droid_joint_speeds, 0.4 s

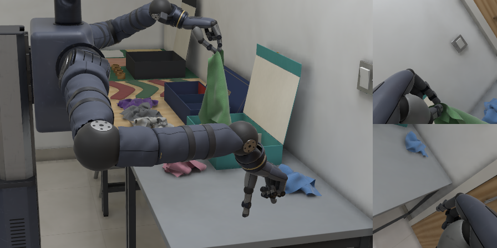R joints -22 79 15 107 90 -51 -20, 454 -429 962, 0 0 -100, 87 50 0, 62, tips 15 -6 124, 15 100 126, 6 43 75, -10 40 66, -22 39 59. L joints 80 64 -57 131 56 -61 47, 520 162 1222, 45 -21 -87, -79 36 -50, 0, tips 16 -42 123, 16 -54 124, 7 -45 63, -10 -43 56, -22 -42 51. Torso joints 742. Base. Camera -38 -1567 1556, 25 92 -31, 97 -25 2

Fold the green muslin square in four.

[-0.17, -0.25, 0.22, 0.18, -0.33, 0.05, 0.59, 0.64, 0.000, 0.027, 0.001, 0.000, -0.036, 0.001, 0.000, 0.000, 0.000, 0.000, 0.000, 0.000, 0.000, 0.000, 0.000, 0.07, -0.16, -0.04, -0.01, -0.12, -0.29, 0.19, 1.00, 0.000, 0.000, 0.000, 0.000, 0.000, 0.000, 0.000, 0.000, 0.000, 0.000, 0.000, 0.000, 0.000, 0.000, 0.000, 0.000, 0.000, 0.000, 0.000]
